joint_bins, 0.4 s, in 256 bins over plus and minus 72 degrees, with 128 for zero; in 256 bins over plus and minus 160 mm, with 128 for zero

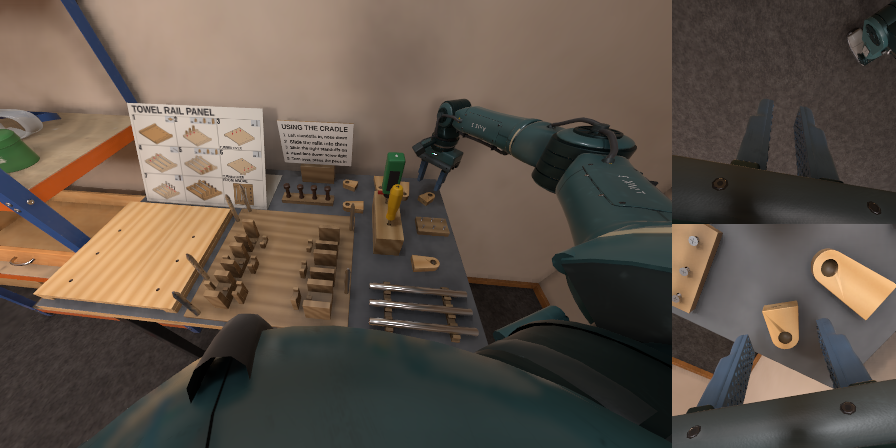R joints 80 52 -89 48 -90 81 -111, 547 -501 85, -1 0 -100, 95 30 -1, 53. L joints 84 100 -85 128 -90 89 -18, 288 418 167, -1 1 -100, -71 -70 0, 20. Torso joints 361. Base. Head -20 48. Camera 104 -27 528, 63 -23 -74, -34 -94 0

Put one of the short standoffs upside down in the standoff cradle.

124 125 128 122 128 124 125 124 128 128 128 128 128 128 128 45 128 128 128 128 128 128
